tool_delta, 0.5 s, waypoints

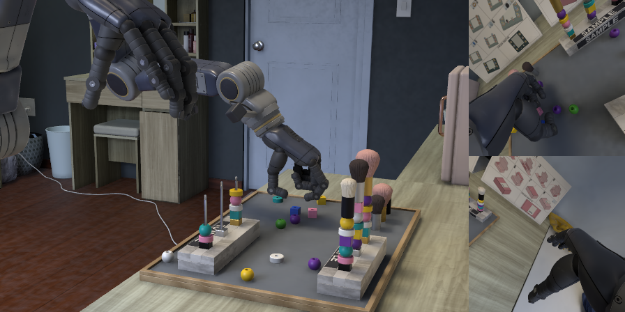R -101 100 704, 0 100 0, 92 0 -38, 96, tips 15 -12 123, 21 106 124, 4 106 125, -13 107 122, -28 104 102. L 113 344 1159, 0 100 0, -94 0 34, 17, tips 16 -25 106, 17 -69 108, 6 -43 74, -10 -41 65, -21 -40 59. Base. Camera 1198, 0 22 98, 100 -1 0

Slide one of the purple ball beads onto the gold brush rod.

R500500500500500500500 L499499545501500501501i500499500m500500499r500501501l500501501 B500500500
